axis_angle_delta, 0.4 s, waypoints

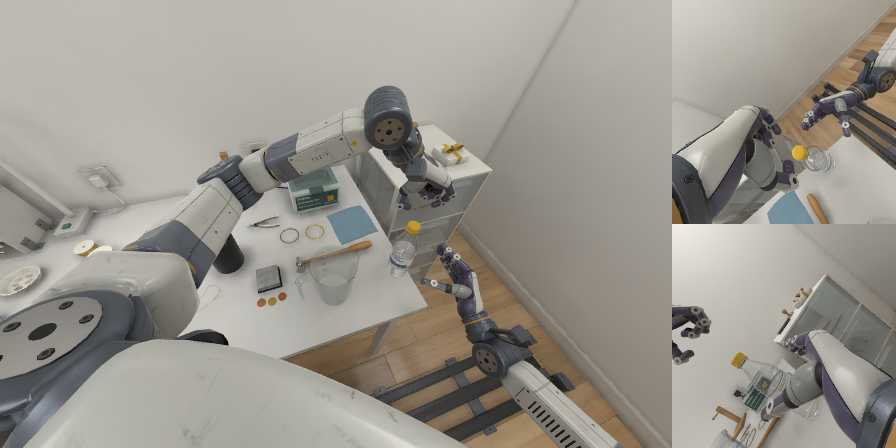R 494 -88 132, 24 96 13, 96 -25 8, 96, tips 15 -12 123, 21 106 124, 4 106 125, -13 107 122, -28 104 102. L 512 -4 283, 0 0 -100, -49 87 0, 28, tips 16 -17 106, 16 -76 108, 6 -44 74, -10 -40 66, -21 -39 59. Base. Camera 122 30 633, 60 25 -76, 39 -92 0

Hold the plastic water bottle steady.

right position: 1.0 0.8 -0.7; thumb: 0.0 0.0 0.0; index: 0.0 0.0 0.0; middle: 0.0 0.0 0.0; ring: 0.0 0.0 0.0; little: 0.0 0.0 0.0
left position: 0.0 0.0 0.0; rotation: -0.60 -0.25 0.76 0.2; gripper: 2.8; thumb: 0.0 0.1 0.0; index: 0.0 0.0 0.0; middle: 0.0 0.0 0.0; ring: 0.0 0.0 0.0; little: 0.1 0.0 0.0
